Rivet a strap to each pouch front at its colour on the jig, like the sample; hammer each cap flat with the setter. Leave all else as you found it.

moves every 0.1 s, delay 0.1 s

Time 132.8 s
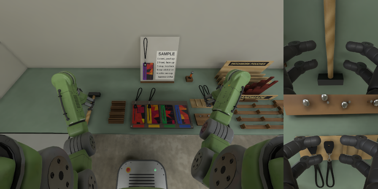C554 R620664348499600499400499499029t518478630i518522631m482522630r482478630e579618286 L411658338499600499400499504045t518531631i518469631m482470630r482531630e440623272 E500554

hold
hold
hold
hold
hold
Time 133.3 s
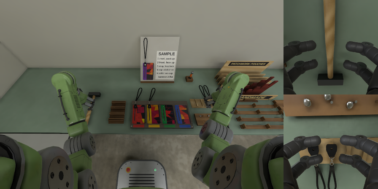C554 R621667348500600500400500500029t518478630i518522631m482522630r482478630e579620285 L411658338499600499400499504045t518531631i518469631m482470630r482531630e440623272 E500554

hold
R498499499
hold
hold
hold
R500507500
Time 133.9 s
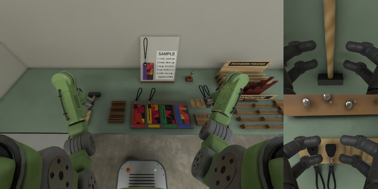C554 R621667348500600500400500500029t518478630i518522631m482522630r482478630e579620285 L411658338499600499400499504045t518531631i518469631m482470630r482531630e440623272 E500554

R500515500500501500500
R499515500
R499511500
R500506499501500500500
hold
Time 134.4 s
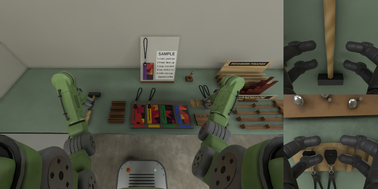C554 R621673349500600500400500500029t518478630i518522631m482522630r482478630e579622285 L411658338499600499400499504045t518531631i518469631m482470630r482531630e440623272 E500554

hold
R499499499t500503500i500497500m500498500r500503500
Rt500505500i500495500m500495500r500505500
Ri500495500
Rt500503500i500495500m500495500r500505500
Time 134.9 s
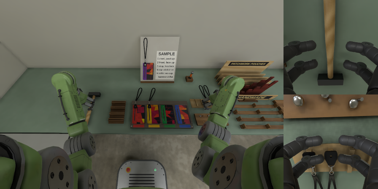C554 R621674349500600500400500500022t518481630i518519631m482519630r482481630e579622285 L411658338499600499400499504045t518531631i518469631m482470630r482531630e440623272 E500554

Rt500502500i500495500m500496500r500504500
Rt500502500
Rt500501500i500499500m500499500r500501500
Rt500500499i500498498m500496498r500504498
Rt500501498i500496497m500494497r500506497
Rt500501499i500496498
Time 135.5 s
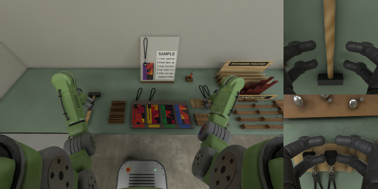C554 R621673349500600500400500500014t518484630i518514630m482516631r482483631e579622285 L411658338499600499400500504045t518531631i518469631m482470630r482531630e440623273 E500554

Rt500501499i500497499r500507497
Rt500501499i500497499m500493496r500508496
Rt500502499m500492496
Ri500498499m500491496r500509496
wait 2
R500490502t500499500i500501500m500493496r500507496
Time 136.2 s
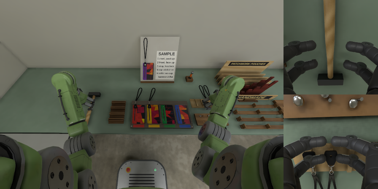C554 R621674349500600500400500500006t518487628i518508627m482516631r482483631e579622285 L411658338499600499400499504045t518531631i518469631m482470630r482531630e440623273 E500554

R500478505t500500501i500499500m500491496r500509496
R500464508t500501500
R498456509t500501500i500499500
R493451512
R485453513
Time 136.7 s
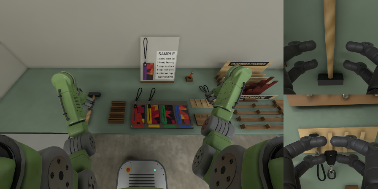C554 R620657353500600501400500501005t518487628i518508627m482516631r482483631e580616289 L411658338499600499400499504045t518531631i518469631m482470630r482531630e440623272 E500554

R471464513
R458476511
R450488509
R447495508
R447498508
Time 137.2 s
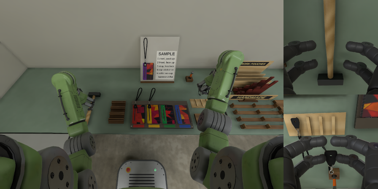C554 R600643359501600500400501500005t518487628i518508627m482516631r482483631e573607292 L411658338499600499400499504045t518531631i518469631m482470630r482531630e440623272 E500554

R447498508
R447498508
R448498507
R448498507
R447498507
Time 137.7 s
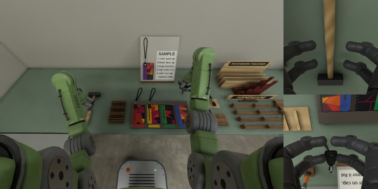C554 R568642365501600500400501500005t518487628i518508627m482516631r482483631e558608293 L411658338499600499400499504045t518531631i518469631m482470630r482531630e440623272 E500554

R447498508
R447498508
R448499506
R451502502
R466513486
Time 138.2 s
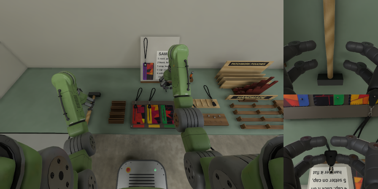C554 R542642368501600500400501500005t518487628i518508627m482516631r482483631e549607296 L411658338499600499400499504045t518531631i518469631m482470630r482531630e441623272 E500554

R483524470
R499530461
R509530459
R512530461
R511528465
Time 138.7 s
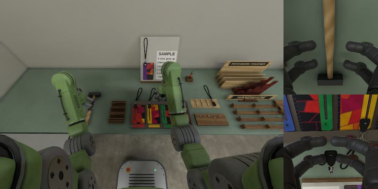C554 R537656351500600501400500500005t518487628i518508627m482516631r482483631e546620282 L411658338500600499400500504045t518531631i518469631m482470630r482531630e440623273 E500554

R507523477
R503517488
R501509496
R500503498
hold
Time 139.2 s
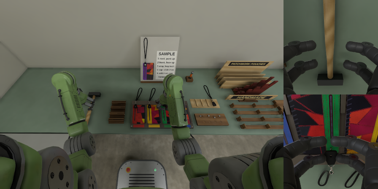C554 R540666343500600500400500500005t518487628i518508627m482516631r482483631e549629270 L411658338500600499400500504045t518531631i518469631m482470630r482531630e440623273 E500554

R501499499
Re500477496
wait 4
R501499499
hold
R501500499
hold
hold
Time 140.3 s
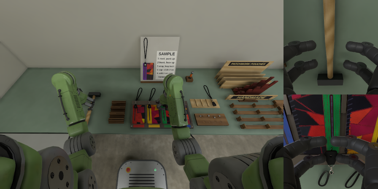C554 R540666343500600500400500500005t518487628i518508627m482516631r482483631e549629271 L411658338500600499400500504045t518531631i518469631m482470630r482531630e440623273 E500554

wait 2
R500507500
R499515501e500505500
R499517501
R500513500
hold
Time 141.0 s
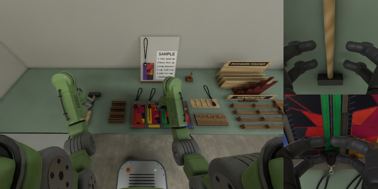C554 R540671344500600500400500500005t518487628i518508627m482516631r482483631e549631270 L411659338500600499400500504045t518531631i518469631m482470630r482531630e440623273 E500554

hold
R501501499
hold
hold
hold
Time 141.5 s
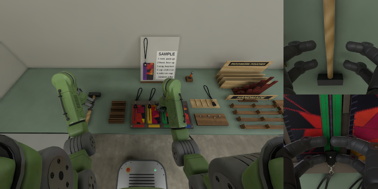C554 R540673344500600500400500500005t518487628i518508627m482516631r482483631e549632270 L411659338500600499400500504045t518531631i518469631m482470630r482531630e440623273 E500554

hold
Rt500499500i500501500m500492496r500508496
Rt500496501i500505502m500497498r500504498
Rt500492502i500512503m500503499r500497499
Rt500492502i500514503m500506500r500494500
R500499499m500507500r500493500
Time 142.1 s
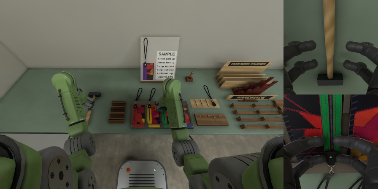C554 R540673344500600500400500500017t518482630i518515629m482517630r482483630e549632270 L411659338500600499400500504045t518531631i518469631m482470630r482531630e440623273 E500554

Rm500504501r500496501
Rt500499500
hold
R501496499
R501487500
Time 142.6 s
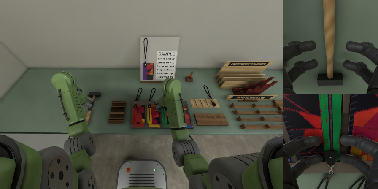C554 R540673343500600500400500500029t518478630i518522630m482523631r482477631e549632270 L411659338500600499400500504045t518531631i518469631m482470630r482531630e440623273 E500554

R504479500i500499500
R513474500
R526476500
R539486501
R548496502
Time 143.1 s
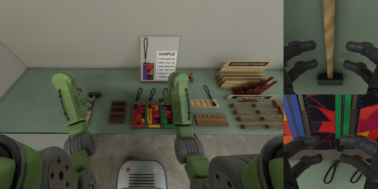C554 R548662344500600501400500500028t518478630i518522630m482523631r482477631e550626271 L411659338500600499400500504045t518531631i518469631m482470630r482531630e441623273 E500554

R550500502
R550500502
R550499502
R550499501
R550499501
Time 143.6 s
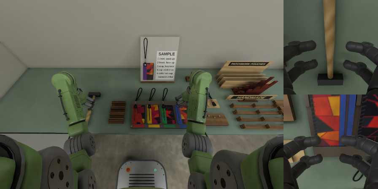C554 R575661346499600500400499500028t518478630i518522630m482523631r482477631e558624274 L411659338500600499400500504045t518531631i518469631m482470630r482531630e440623273 E500554

R550499502
R550499502
R550499502
R550499502
R549499502
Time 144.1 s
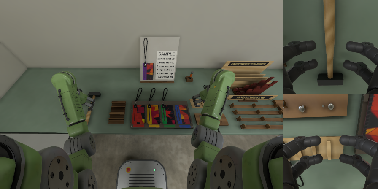C554 R603661347499600500400499500028t518478630i518522630m482523631r482477631e569621280 L411659338500600499400500504045t518531631i518469631m482470630r482531630e440623272 E500554

R549499502
R547500501
R542504501
R532508501
R517512500
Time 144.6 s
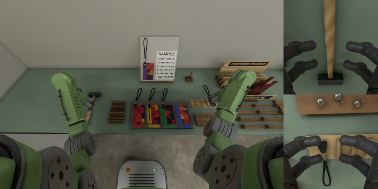C554 R628663349499600500400499500028t518478630i518522630m482523631r482477631e582616287 L411658338499600499400500504045t518531631i518469631m482470630r482531630e440623272 E500554

R505512500
R500506499
hold
hold
hold
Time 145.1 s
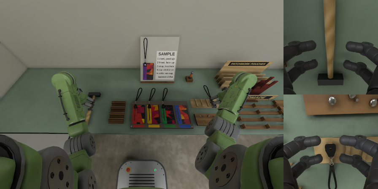C554 R631667349500600500400500500028t518478630i518522630m482523631r482477631e585617288 L411659338499600499400500504045t518531631i518469631m482470630r482531630e440623272 E500554

hold
hold
hold
R498499499
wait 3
R501507500500497500500
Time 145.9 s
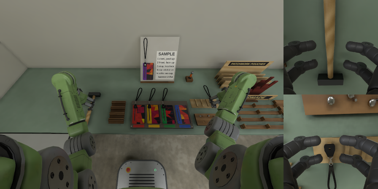C554 R630667349500600500400500500028t518478630i518522630m482523631r482477631e584617288 L411659338499600499400499504045t518531631i518469631m482470630r482531630e440623272 E500554

R503514500500495500500
R502515499
R500511499500499500500
R500506499
hold
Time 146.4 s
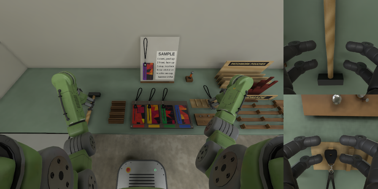C554 R631673349500600500400500496028t518478630i518522630m482523631r482477631e585618288 L411659338499600499400499504045t518531631i518469631m482470630r482531630e440623272 E500554

hold
Rt500503500i500498500m500497499r500503499
Rt500505500i500495500m500495499r500505499
Rm500495499r500505499
Rt500503500i500495500m500495500r500505500
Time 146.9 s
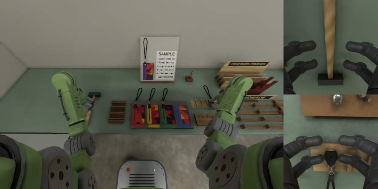C554 R631674349500600500400500496022t518481630i518519630m482520630r482480630e585618288 L411659338499600499400499504045t518531631i518469631m482470630r482531630e440623272 E500554

Rt500502500i500496500m500495500r500505500
Rt500502500
Rt500503500m500501500r500499500
Rt500500499i500498499m500497498r500503498
Rt500500499i500496498m500494497r500506497
Rt500500499
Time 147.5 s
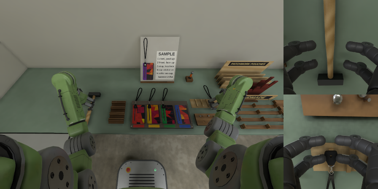C554 R631674349500600500400500496013t518485630i518514630m482517630r482483630e585618288 L411659338499600499400499504045t518531631i518469631m482470630r482531630e440623272 E500554

Rt500501499i500497498
Rt500502499i500497499m500493497r500507497
Ri500497499m500492496r500508496
Ri500497499m500491496r500509496
hold
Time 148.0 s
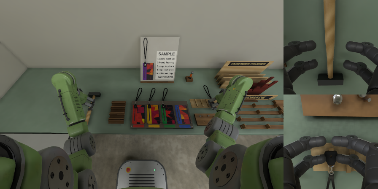C554 R631674349500600500400500496006t518486629i518508627m482517630r482483630e585618288 L411659338499600499400499504045t518531631i518469631m482470630r482531630e440623272 E500554

hold
R499489502i500501500m500493497r500507497
R499478505i500501500m500492496r500508496
R500465508i500500499m500491496r500509496
R499457509
R493452512
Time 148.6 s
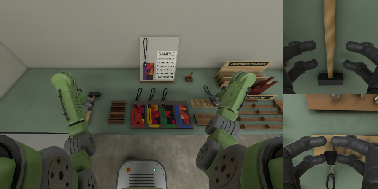C554 R631665351500600500400500496006t518486629i518508627m482517630r482483630e586615290 L411659338499600499400499504045t518531631i518469631m482470630r482531630e440623272 E500554

R485453513i500500501
R472463513i500500501
R460475512500501500500
R452487511
R448493510
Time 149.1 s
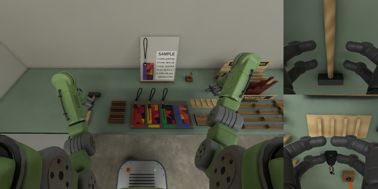C554 R620644358500600500400500496006t518486629i518508627m482517631r482483631e582605295 L411658338499600499400499504045t518531631i518469631m482470630r482531630e440623272 E500554

R447497509499501500500
R448498508
R449498508500501501500
R448498509
R448498509500501501500
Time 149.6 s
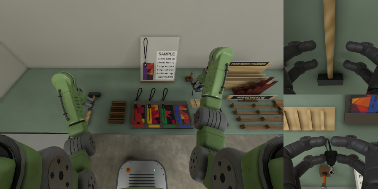C554 R591642364501600500400501498006t518486629i518508627m482517631r482483631e568606295 L411659338499600499400499504045t518531631i518469631m482470630r482531630e440623272 E500554

R448499508
R449499507
R452502502500501500500
R467513486
R485525470
